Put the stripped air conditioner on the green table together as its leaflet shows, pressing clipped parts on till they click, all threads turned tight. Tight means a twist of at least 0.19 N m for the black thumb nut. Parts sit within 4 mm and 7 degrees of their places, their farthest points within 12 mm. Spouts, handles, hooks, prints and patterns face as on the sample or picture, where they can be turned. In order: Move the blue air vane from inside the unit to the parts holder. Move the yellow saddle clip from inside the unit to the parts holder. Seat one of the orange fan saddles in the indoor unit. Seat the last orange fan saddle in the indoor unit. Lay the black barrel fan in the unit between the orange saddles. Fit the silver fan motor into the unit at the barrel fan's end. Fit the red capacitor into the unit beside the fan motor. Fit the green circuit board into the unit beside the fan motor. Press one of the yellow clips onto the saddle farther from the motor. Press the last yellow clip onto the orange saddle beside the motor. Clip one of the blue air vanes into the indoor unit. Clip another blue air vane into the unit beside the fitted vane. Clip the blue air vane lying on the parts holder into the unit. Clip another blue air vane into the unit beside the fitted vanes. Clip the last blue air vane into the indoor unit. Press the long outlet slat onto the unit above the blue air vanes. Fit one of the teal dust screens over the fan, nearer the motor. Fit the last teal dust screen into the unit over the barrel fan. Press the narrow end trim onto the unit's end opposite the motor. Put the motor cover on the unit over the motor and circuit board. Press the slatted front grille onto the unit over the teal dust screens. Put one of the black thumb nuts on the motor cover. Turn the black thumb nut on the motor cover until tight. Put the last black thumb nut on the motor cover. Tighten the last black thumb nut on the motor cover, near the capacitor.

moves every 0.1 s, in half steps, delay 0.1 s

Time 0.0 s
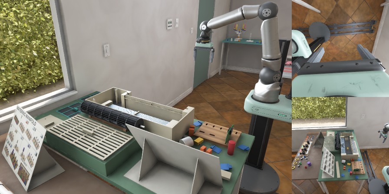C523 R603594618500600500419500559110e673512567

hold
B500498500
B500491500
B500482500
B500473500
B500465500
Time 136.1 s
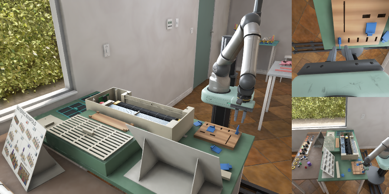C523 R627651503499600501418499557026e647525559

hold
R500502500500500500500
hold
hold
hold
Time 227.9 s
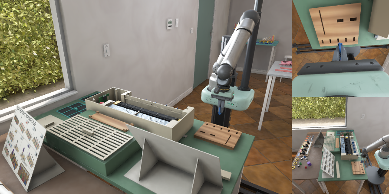C523 R601639519501600499419502559003e646520568

R414462549e463482525
R412472551e461490515
R410482553e462496505
R408492553
R408498553
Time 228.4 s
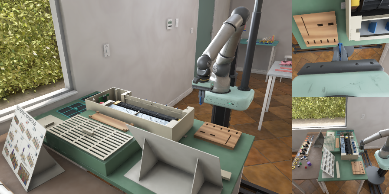C523 R576632533501600499419502559003e635517572

R408500553
R408502555
R408502555e453516474
R408500553
R408500553
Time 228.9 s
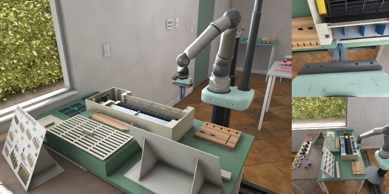C523 R550632548501600499419502559003e621521566

R406500555
R408500553
R408500553502500502500e435528484
R408504553e432532485
R408508553e426534493
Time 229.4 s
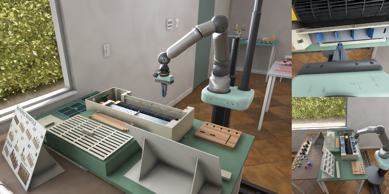C523 R524632563501600500419501559003e602528562

R408512555e422538499
R410516553e422542505
R410520553e420546511
R410522553e419550515
R412522551e423550521
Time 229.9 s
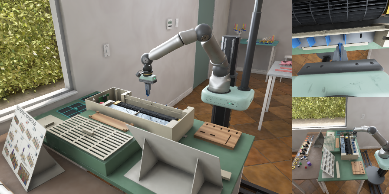C523 R498637579501600500419501559003e579541564

R416522549e427552525
R430518539
R451512528
R473506517
R490504506
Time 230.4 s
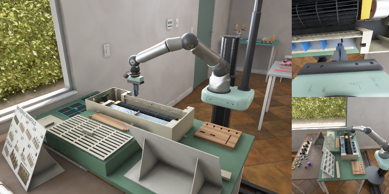C523 R482641588501600500419501559003e565551570

R498500500
hold
hold
R500500500
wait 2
R500512502498500502500
R500526502498500504500
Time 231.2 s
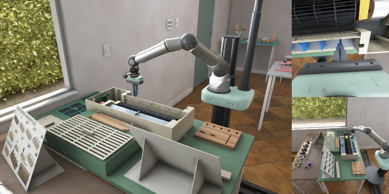C523 R482643589500600499419500559003e564552570

R500542500
R500552498
R500550500
R500538502e490520494
R500528500
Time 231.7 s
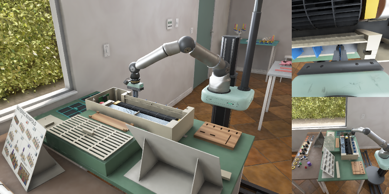C523 R482655589499600499419500559003e561556569

R500522500
R500518502
R500518500
R500520500
R500524500498500502500
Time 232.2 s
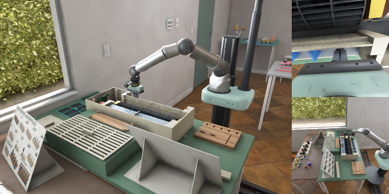C523 R482658589499600499419500559003e560558569

R500526500
hold
hold
R500510500
R500498500
R500494500
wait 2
R500496502498500502513
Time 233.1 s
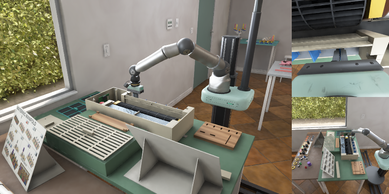C523 R482658589499600499419500559003e560558569

R500500502
hold
hold
R500500498
hold
hold
